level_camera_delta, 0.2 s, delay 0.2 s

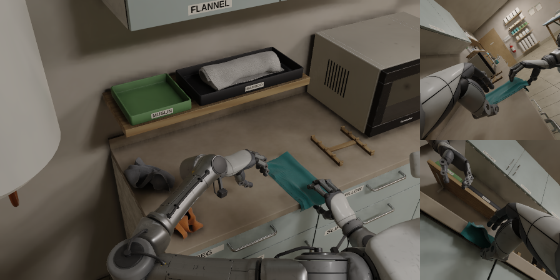R 331 996 1000, -41 43 81, -19 -90 38, 57, tips 13 14 134, 25 87 135, 7 87 136, -12 86 131. L 136 893 981, 45 85 28, -72 53 -45, 40, tips 14 -23 134, 25 -78 135, 7 -79 136, -11 -79 131. Base. Camera 996, 0 61 80, 100 1 0

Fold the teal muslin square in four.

R501498499500500500489t500504500i500496500m500496500r500498500 L500500500500500500499t500499500i500500500m500500500r500500500 B500500500
